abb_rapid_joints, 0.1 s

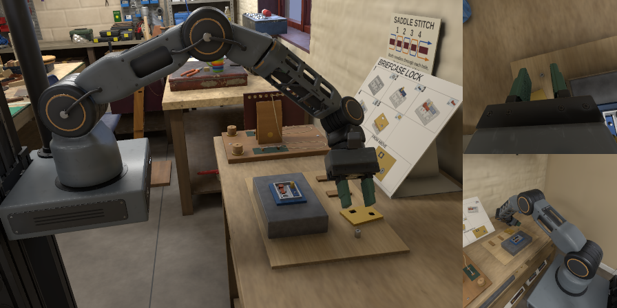R joints 7 60 71 127 -62 122, 607 -203 94, -9 -70 -71, -99 13 -1, 36. Torso joints 547. Base. Camera 268 -790 507, 13 90 -42, 98 -17 -5
MoveAbsJ [7.2,59.7,70.8,127.4,-62.4,121.9], vmax, fine, tool0;
g_MoveTo 36.3;
Set_torso [547.3];
Set_base [0.0,0.0,0.0];

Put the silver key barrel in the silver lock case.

MoveAbsJ [7.9,65.2,63.1,129.0,-66.4,122.5], vmax, fine, tool0;
Set_base [0.2,0.0,0.0];
